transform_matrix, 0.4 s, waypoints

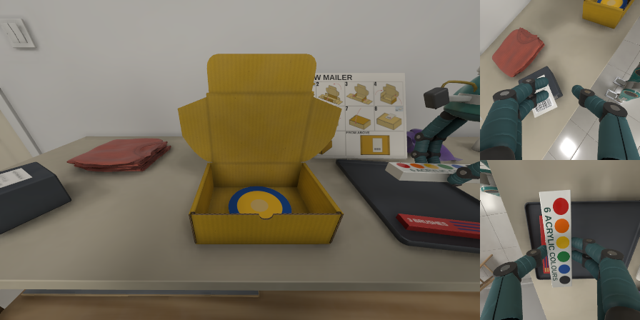R 442 -359 912, 2 0 -100, 100 -10 2, 31, tips 0 -25 145, 12 23 147, -12 23 146. L 360 435 999, 50 -41 -77, -80 -55 -23, 36, tips 0 27 146, 12 -26 146, -12 -25 146. Base. Head 0 28. Camera 199 0 1059, 88 0 -47, 0 -100 0
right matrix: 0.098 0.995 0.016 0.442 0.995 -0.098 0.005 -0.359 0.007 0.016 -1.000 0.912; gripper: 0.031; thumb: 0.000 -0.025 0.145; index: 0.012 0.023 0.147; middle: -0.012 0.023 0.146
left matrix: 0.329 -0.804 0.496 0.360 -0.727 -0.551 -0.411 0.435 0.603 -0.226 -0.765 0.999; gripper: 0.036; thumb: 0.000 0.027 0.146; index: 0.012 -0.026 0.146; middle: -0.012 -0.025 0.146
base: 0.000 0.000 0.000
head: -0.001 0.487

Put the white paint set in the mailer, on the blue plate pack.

right matrix: 0.005 1.000 0.007 0.413 1.000 -0.005 0.008 -0.210 0.008 0.006 -1.000 0.937; gripper: 0.016; thumb: 0.000 -0.016 0.142; index: 0.012 0.015 0.145; middle: -0.012 0.016 0.144
left matrix: 0.329 -0.804 0.496 0.360 -0.727 -0.551 -0.411 0.435 0.603 -0.225 -0.765 0.999; thumb: 0.000 0.027 0.145; middle: -0.012 -0.026 0.146
